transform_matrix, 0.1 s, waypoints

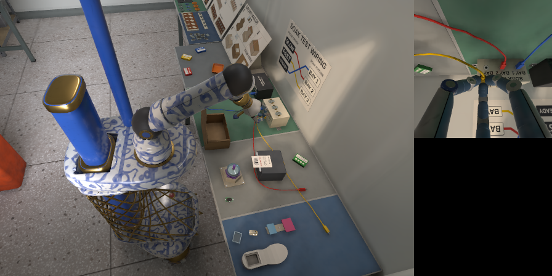R 566 253 893, 66 13 -74, 21 91 34, 5, tips 0 -13 146, 11 7 146, -5 3 143. Base. Camera 207 -568 1808, 6 60 -80, 100 -5 4
matrix: -0.723 0.210 0.658 0.566 0.383 0.915 0.129 0.253 -0.575 0.345 -0.742 0.893; gripper: 0.005; thumb: 0.000 -0.013 0.146; index: 0.011 0.007 0.146; middle: -0.005 0.003 0.143
base: 0.000 0.000 0.000

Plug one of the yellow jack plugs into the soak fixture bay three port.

matrix: -0.702 0.200 0.683 0.574 0.391 0.910 0.136 0.263 -0.595 0.363 -0.717 0.877; gripper: 0.000; thumb: 0.001 0.002 0.137; index: -0.006 -0.011 0.133; middle: -0.005 0.002 0.143
